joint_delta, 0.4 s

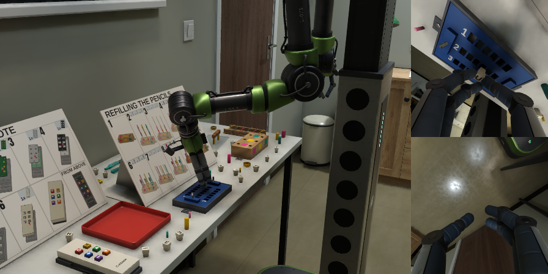R joints 73 0 97 -31 -72 -128, 152 -650 135, 0 0 -100, 54 84 0, 18, tips 0 -18 146, 12 17 146, -12 17 147. L joints 33 -16 100 27 -99 97, 259 315 56, -37 3 -93, 51 -83 -23, 2, tips 0 12 145, 12 -13 146, -12 -1 145. Torso joints 762. Base. Camera -329 1426 604, 44 -84 -31, -88 -47 1

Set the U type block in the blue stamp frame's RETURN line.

R500500500500500500501t500500500i500500500m500501500 L489514479492488509498t500497499i500504499m500500500 B500500500
